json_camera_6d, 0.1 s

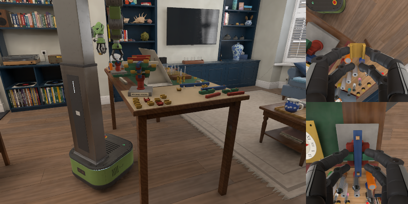R -357 -437 1833, 1 95 32, -94 12 -31, 30, tips 18 -23 147, 18 23 146, -18 23 147, -18 -23 147. L -534 -515 1897, 1 95 32, -81 -18 56, 25, tips 18 21 146, 18 -20 146, -18 -11 143, -18 11 143. Base. Camera 1158, -1 -94 -33
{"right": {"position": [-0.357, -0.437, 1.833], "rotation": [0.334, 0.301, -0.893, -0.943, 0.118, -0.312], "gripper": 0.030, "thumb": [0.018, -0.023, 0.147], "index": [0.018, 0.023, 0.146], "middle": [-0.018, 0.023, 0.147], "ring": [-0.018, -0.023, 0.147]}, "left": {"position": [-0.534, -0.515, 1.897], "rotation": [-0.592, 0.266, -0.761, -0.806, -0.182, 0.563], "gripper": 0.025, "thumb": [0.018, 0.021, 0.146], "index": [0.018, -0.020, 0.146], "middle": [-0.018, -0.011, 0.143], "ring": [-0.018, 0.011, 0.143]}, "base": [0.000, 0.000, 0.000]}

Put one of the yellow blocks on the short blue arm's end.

{"right": {"position": [-0.338, -0.463, 1.822], "rotation": [0.299, 0.303, -0.905, -0.954, 0.106, -0.280], "gripper": 0.031, "thumb": [0.018, -0.023, 0.146], "index": [0.018, 0.024, 0.146], "middle": [-0.018, 0.023, 0.147], "ring": [-0.018, -0.023, 0.147]}, "left": {"position": [-0.516, -0.510, 1.890], "rotation": [-0.751, 0.223, -0.622, -0.661, -0.237, 0.713], "gripper": 0.011, "thumb": [0.018, 0.015, 0.144], "index": [0.018, -0.010, 0.142], "middle": [-0.018, -0.011, 0.143], "ring": [-0.018, 0.011, 0.143]}, "base": [0.000, 0.000, 0.000]}
